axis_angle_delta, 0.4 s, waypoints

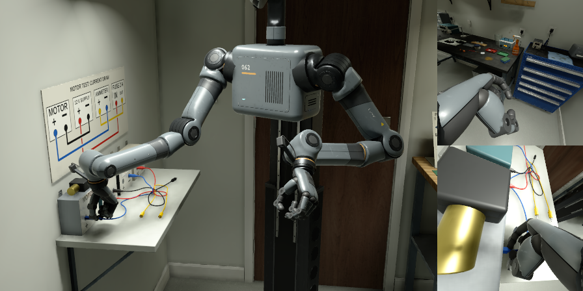R 586 -351 961, 41 -4 -91, -91 -7 -41, 0, tips 14 39 106, 24 51 108, 6 44 66, -13 41 59. L 472 304 1118, 56 -33 -76, -36 -92 14, 12, tips 17 -27 107, 26 -66 109, 6 -43 75, -13 -40 67. Base. Camera 1418 865 1611, -75 -61 -27, -63 78 -1

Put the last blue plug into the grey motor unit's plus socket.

right position: 1.0 -1.2 0.1; rotation: -0.55 -0.77 0.33 0.4; thumb: 0.7 1.7 -1.0; index: -0.1 -1.9 -1.3; middle: 0.0 0.1 -0.3; ring: 0.0 0.1 -0.1
left position: 0.2 -0.2 -0.1; rotation: 0.64 0.77 0.08 0.2; gripper: 1.2; thumb: 0.0 0.0 0.0; index: 0.0 -0.1 -0.1; middle: 0.0 0.0 0.0; ring: 0.0 0.0 -0.1
base: 0.0 0.0 0.0
